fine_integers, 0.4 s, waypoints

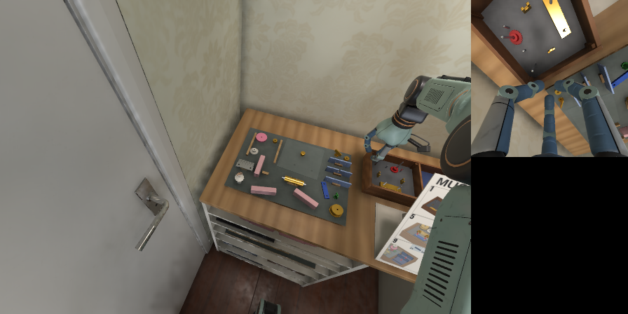R 624 -57 97, 0 0 -100, -46 89 0, 20, tips 0 -18 147, 15 9 147, -16 9 146. Base. Camera 40 236 698, 54 20 -82, 36 -93 0
62367,-5742,9681,7468,-30486,1,2020,0,-1835,14668,1541,897,14656,-1577,895,14624,0,0,0

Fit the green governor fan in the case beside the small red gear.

54670,1925,8305,4728,-31028,-84,2263,0,-1935,14668,1627,985,14657,-1677,995,14624,0,-24,-1
